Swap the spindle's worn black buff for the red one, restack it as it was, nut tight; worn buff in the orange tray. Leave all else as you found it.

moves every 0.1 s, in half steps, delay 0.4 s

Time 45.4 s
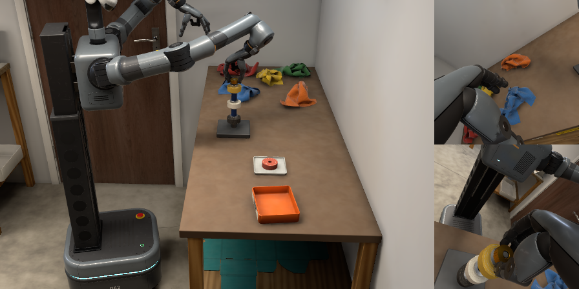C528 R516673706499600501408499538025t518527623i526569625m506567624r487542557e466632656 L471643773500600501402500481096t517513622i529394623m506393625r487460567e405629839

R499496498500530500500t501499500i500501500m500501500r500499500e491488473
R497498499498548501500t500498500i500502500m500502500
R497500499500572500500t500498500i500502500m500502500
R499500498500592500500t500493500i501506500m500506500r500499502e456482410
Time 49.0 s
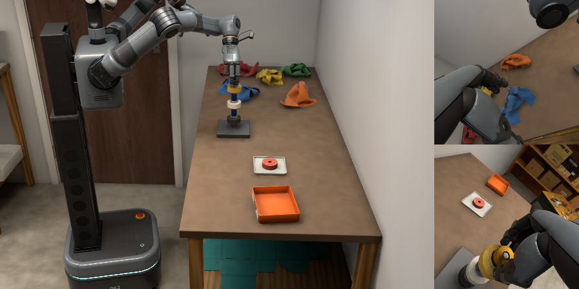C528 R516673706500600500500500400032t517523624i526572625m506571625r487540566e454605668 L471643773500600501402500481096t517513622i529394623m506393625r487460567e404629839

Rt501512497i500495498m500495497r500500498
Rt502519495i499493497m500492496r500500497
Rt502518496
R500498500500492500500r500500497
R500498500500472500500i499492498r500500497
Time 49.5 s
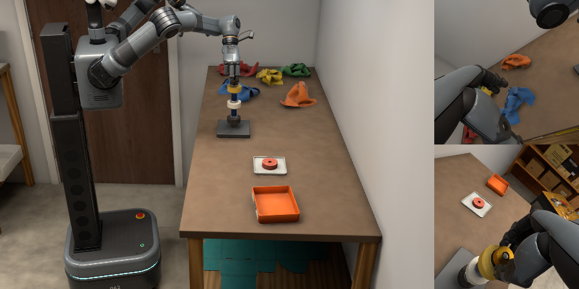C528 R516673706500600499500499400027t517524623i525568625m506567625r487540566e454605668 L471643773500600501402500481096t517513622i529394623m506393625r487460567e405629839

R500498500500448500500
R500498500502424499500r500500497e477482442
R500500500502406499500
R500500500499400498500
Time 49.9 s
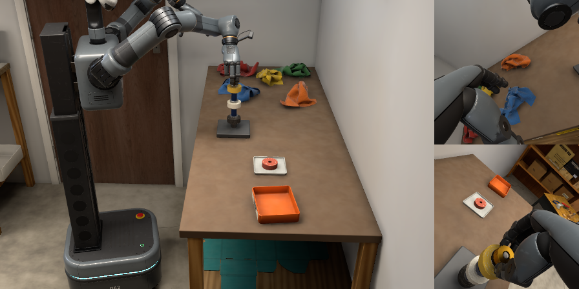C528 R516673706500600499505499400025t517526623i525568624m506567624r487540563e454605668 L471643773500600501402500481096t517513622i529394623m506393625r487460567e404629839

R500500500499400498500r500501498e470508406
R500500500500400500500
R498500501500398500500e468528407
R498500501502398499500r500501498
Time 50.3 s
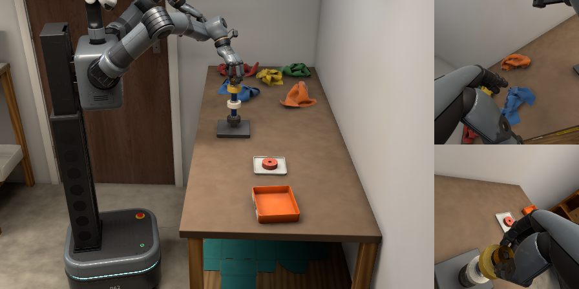C528 R516673706500600500562500422025t517526623i525568624m506567624r487540560e449602655 L471643773500600501402500481096t517513622i529394623m506393625r487460567e404629839

R498500501502402499500
R498500501500404500500e476530449
R500500500500406500500
R500500500500412500500
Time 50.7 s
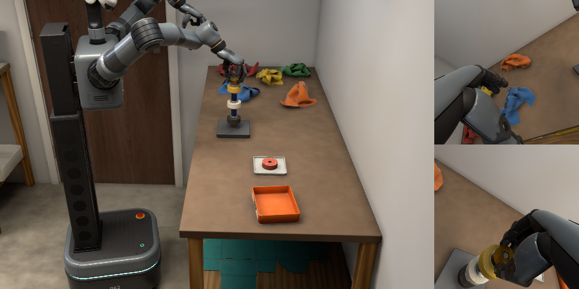C528 R516673706500600500599500488025t517527623i525568624m506567624r487541558e442606635 L471643773500600501402500481096t517513622i529394623m506393625r487460567e404629839

R500498500501416497500e515534486
R501498502499412498500e531550493
R500498500499410498500
R500498500500406500500
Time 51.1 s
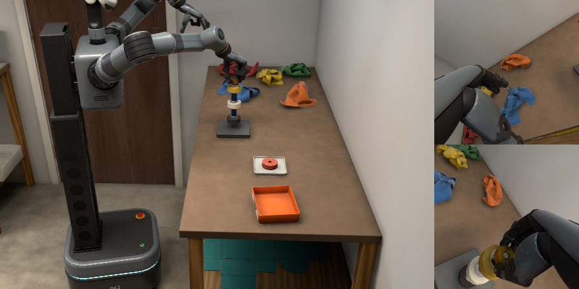C528 R516673706499600500583500556025t517527623i525568624m506567624r487542556e438613623 L471643773500600501402500481096t517513622i529394623m506393625r487460567e405629839

R501498502498400501500
R501498502500398500500
R500498500500398500500
R500498500497398499500e558520586
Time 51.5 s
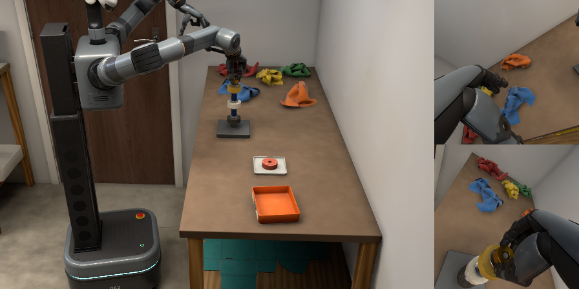C528 R516673706500600500530500595025t517527623i525568624m506567624r487542556e443622622 L471643773500600501402500481096t517513622i529394623m506393625r487460567e404629839

R501498502497398499500
R501498502497406499500
R500498500497420499500
R500494500497444499500e515498561
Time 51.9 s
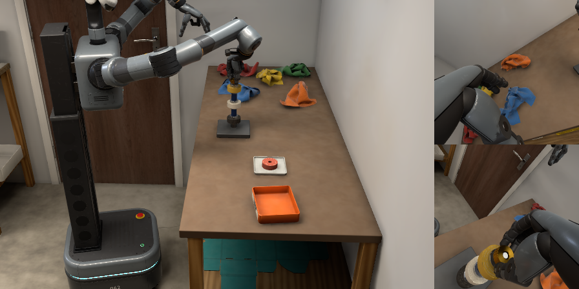C528 R516673706500600501455499589025t517527623i525568624m506567624r487542556e456629634 L471643773500600501402500481096t517513622i529394623m506393625r487460567e404629839

R500488500495474499500t500515496r500501500
R500482500
R499480498497500499500
R499482498
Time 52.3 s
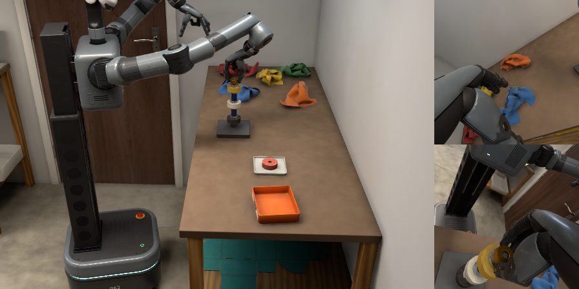C528 R516673706499600502410498544025t518527623i525568624m506567624r487542556e466633652 L471643773500600501402500481096t517513622i529394623m506393625r487460567e404629839

R500482500e495484508
R500486500e495482508
hold
hold
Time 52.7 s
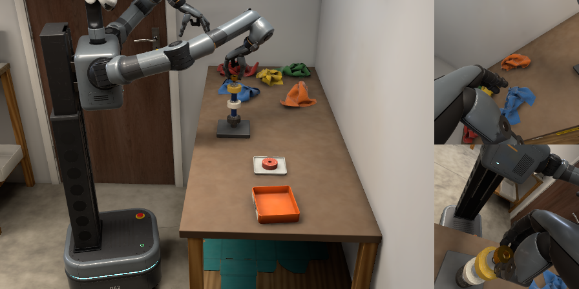C528 R516669706499600500407499538025t517527623i525568624m506567624r486543556e466631657 L471643773500600501402500481096t517513622i529394623m506393625r487460567e404629839

hold
R496488493 L508516490495500499500t500497501i500502501m500503500
R489478486499500498500e490482483 L518534483486500497500t500492502i499508501m500508500
R475484466499506498500e479478450 L529552474478498494500t500488502i499511501m500512500
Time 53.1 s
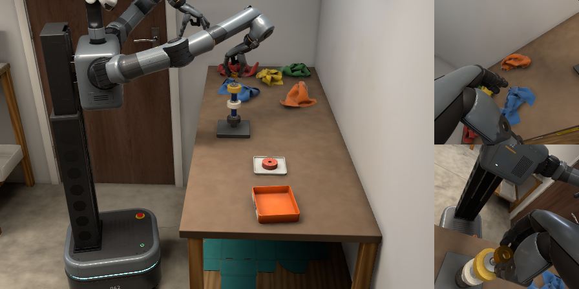C528 R516667706499600500408500538025t517527623i525568624m506567624r486543556e466628658 L471643773500600501402500481096t517513622i529394623m506393625r487460567e404629839

R462500444500512500500e469486414 L538568466468498493500t500490501i499511500m500512500
R448516421501518502500e454494388 L545584454460498491500t500489500i499511500m500512500
R441528409501526502500e440500380 L548592448453498488500t500490500i499512500m500512500
R436536405501532502500e425506382 L550596447448496487500t500490500i499512500m500512500
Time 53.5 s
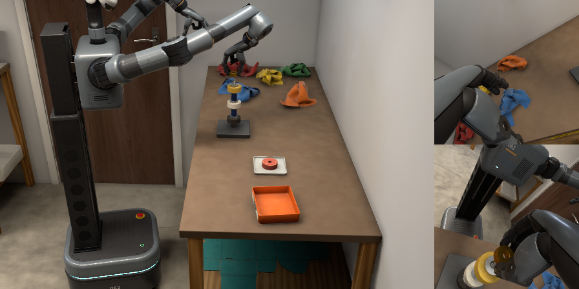C528 R515664704500600499408501538025t517527623i525568624m506567624r486543556e465627656 L474648770501600494402500481092t517508623i528400625m506398625r487460567e405631839

R437542407501534502500e415510392 L551596449445496486500t500490500i500505500m500505500
R437546407501538502500 L551598449442496485500t500497500i500504500m500505500
R440550408501542502500 L551598449440496485500t500498500
R441554409501546502500 L552598446433496482500t500502500i500501500m500501500
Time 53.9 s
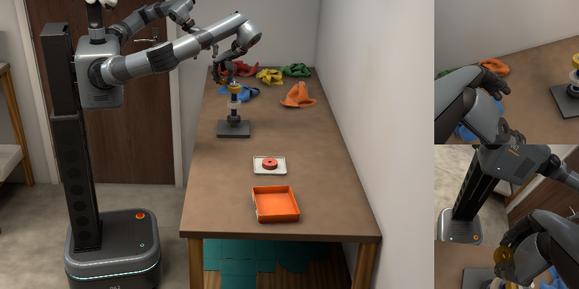C528 R503669686501600499415501553025t517527623i525568624m506567624r486543556e454625633 L485667759508593464402500479064t517495624i527414625m506413625r487460567e405641842

R445556412501552502500 L551598441428496480500t500493499i500504499m500503499r500500499
R449562414501562502500 L547594442425496480500t500499500i500501500m500501500r500499500
R455568420501568502500 L542586445427494479500t500497500i500502500m500503500
R469572437500574500500 L532566453438494481500i500499500m500499500r500500501
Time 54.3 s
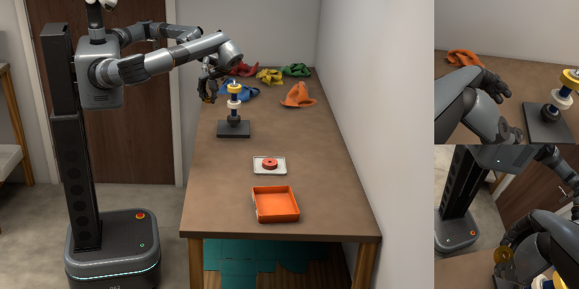C528 R490679666500600500435500576025t517527623i525568624m506567624r486543556e434628611 L497687746517567428403500476053t517489624i527420625m506419625r487460567e406658842

R487570459500578500500 L524544462452496487500i500499500m500499500
R508562490500574500500 L515524470474496492500
R529556518500566500500 L509510476
R549550547500554500500 L506502487497498499500
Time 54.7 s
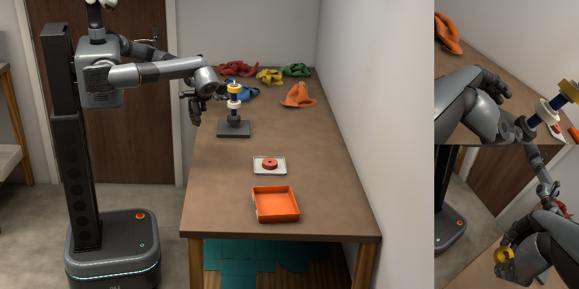C528 R479694648500600500479500598025t517527623i525568624m506567624r486543556e407632601 L507705732526517405403500474048t517486624i526421625m506421624r487459567e408687834

R564548569500542500500
R567548577499524498500
R559550572499510498500
R542550552
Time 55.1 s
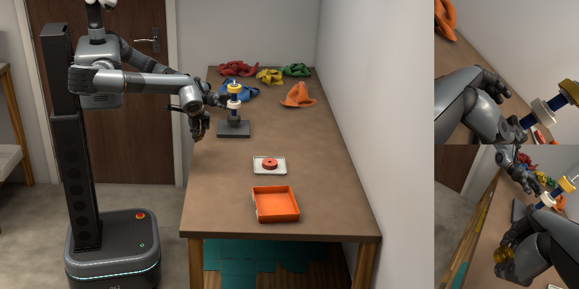C528 R482708647499600500532500595025t517527623i525568624m506567624r486543556e396632600 L510708726528500404404500472049t517486624i527420624m506420624r487460567e409700824

R524546528501500497500
R510536513
R501526506
R501520502
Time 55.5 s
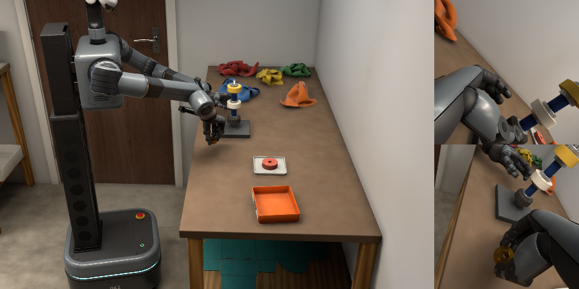C528 R495719662499600500547501588025t517527623i525568624m506567624r486543556e413633601 L510708726528500404404500472049t517486624i527420624m506420624r487460567e409701823

R501518502
R500512500
hold
hold
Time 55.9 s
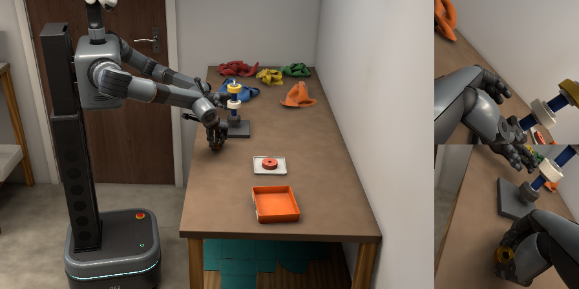C528 R497727664500600500547500588025t517527623i525568624m506567624r486543556e420636602 L510708726528500404404500472049t517486624i527420624m506420624r487460567e409701823

hold
R500504500500498500500t500508498i500496499m500496499 L506500487
R500504500500496500500t499500500i500499500m500499500 L511498472
R502504499500498500500t500499500i500501500m500501500 L512498462501502502500
R502500499500502500500t500498500i500502500m500501500 L513500460
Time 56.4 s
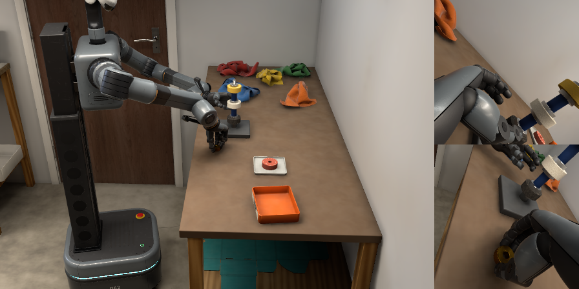C528 R497728664500600500547500588025t517527623i525568624m506567624r486543556e421637602 L510708726528500404404500472049t517486624i527420624m506420624r487460567e409701823

R499486498t500498500i500502500m500502500 L513500460
R499464498t500497500i500503500m500503500 L511498463
R498440501t500491500i501508500m500509500r500499504 L508498467
R497430502t500490500i501509500m500509500r500499505 L508498470
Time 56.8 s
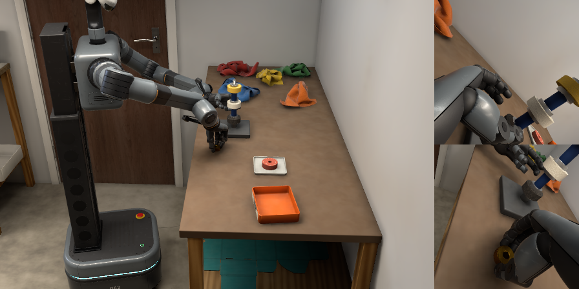C528 R497728665500600499546501589027t517526623i526569625m506569625r486543556e421637602 L512708721527500404404500473049t517486624i527420624m506420624r487460567e412703819

R500440500i501506500r500499505 L507500473
R500460500r500499505 L506500475
R501480502m500501500r500499505 L505502485
Rr500499504
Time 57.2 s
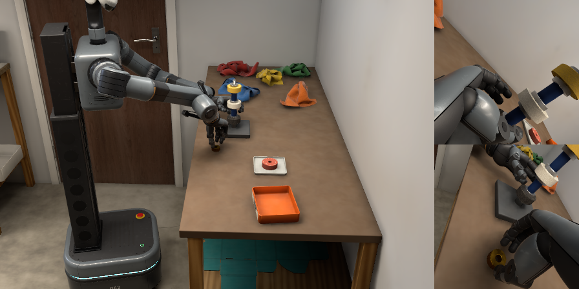C528 R497721664500600499547500588035t516522623i526573625m506572625r486543557e418635602 L515708713527500404404500473049t517486624i527420624m506420624r487460567e415706812

Rr500499503
hold
hold
L500498500
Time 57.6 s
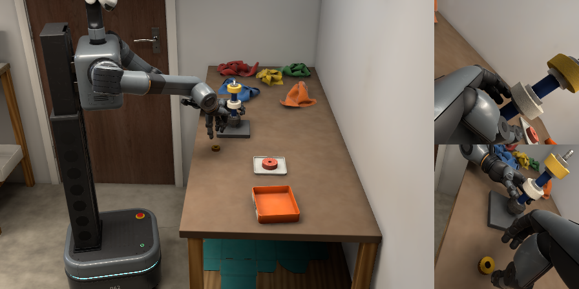C528 R497712664500600499547500588049t516514623i526579625m506579625r487541564e414633602 L516708708527500404404499473049t517486624i527420624m506420624r487460567e416709807

hold
hold
L501498502
hold
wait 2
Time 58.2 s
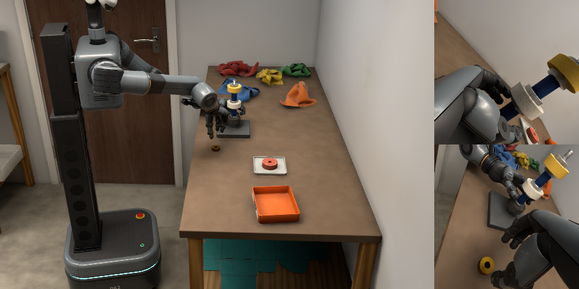C528 R497712664500600499547500588049t516514623i526579625m506579625r487540567e414633602 L516708708527500404404499473049t517486624i527420624m506420624r487460567e416709807

L497500499t500495500i500505500m500505500
L497500499501498497500
Lt500495500m500505500
L498500501500500500500t500495500i500505500m500505500
Lt500496500i500505500m500505500
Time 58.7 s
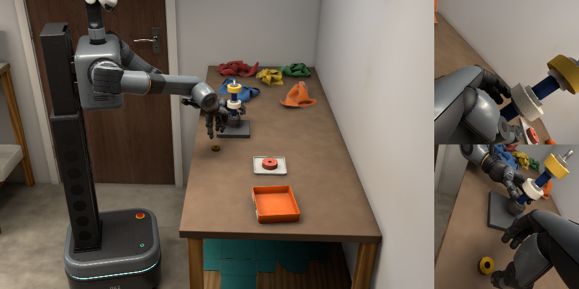C528 R497712664500600499547500588049t516514623i526579625m506579625r487540567e415633602 L516708708527500404404499473049t517486624i527420624m506420624r487460567e416708807

L500500500t500496500m500505500
Lt500495500i500504500m500505500
Lt500495499i500504500m500505500
Lt500495500i500504500m500499500
